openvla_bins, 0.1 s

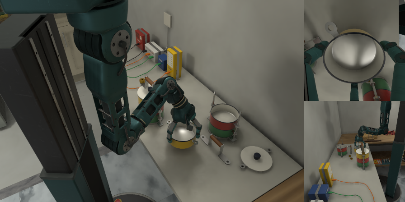R 128 130 1023, 4 75 66, -94 -20 28, 117, tips 0 -67 153, 58 33 154, -57 33 154. Base. Camera 860, -4 -75 -66

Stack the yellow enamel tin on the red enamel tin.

140 112 123 129 133 131 175 128 127 128 129 129 128 127 129 128 128 128 128
